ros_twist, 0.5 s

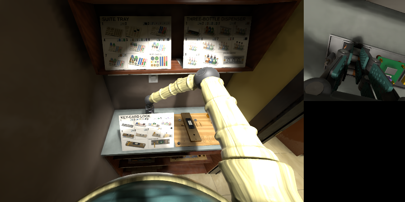R 805 -15 46, 0 0 -100, 0 100 0, 16. Base. Camera 135 -4 844, 76 -3 -65, -5 -100 0

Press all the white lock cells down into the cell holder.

twist: {linear: {x: -0.002, y: 0.001, z: -0.014}, angular: {x: 0.00, y: 0.00, z: 0.00}}
gripper: {position: 0.016}
cmd_vel: {linear: {x: 0.000, y: 0.000}, angular: {z: 0.000}}
